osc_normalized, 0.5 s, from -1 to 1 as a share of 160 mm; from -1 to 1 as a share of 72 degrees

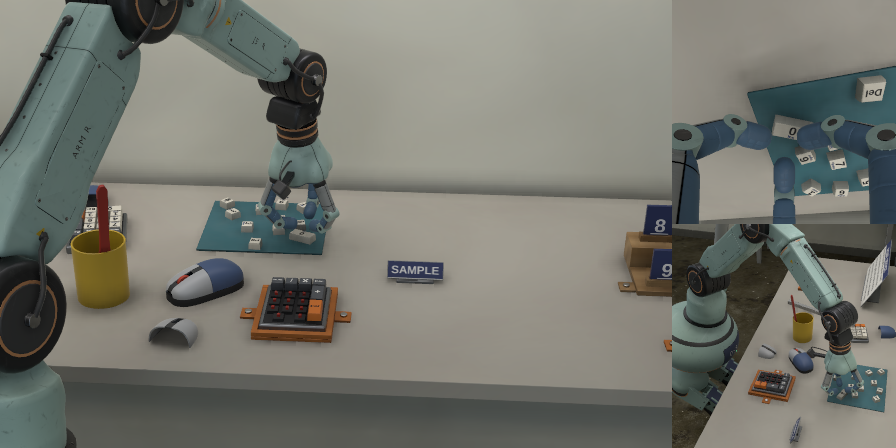R 501 -258 832, 11 -5 -99, 63 78 3, 24, tips 0 -20 132, 17 10 133, -18 11 133. Base. Camera -994 -470 1592, 89 10 -45, 11 -99 0

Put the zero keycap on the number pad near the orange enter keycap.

[0.017, 0.006, -0.057, 0.036, 0.076, 0.026, 0.66, 0.000, 0.000, 0.000, 0.000, 0.000, 0.000, 0.000, 0.000, 0.000, 0.000, 0.000, 0.000]
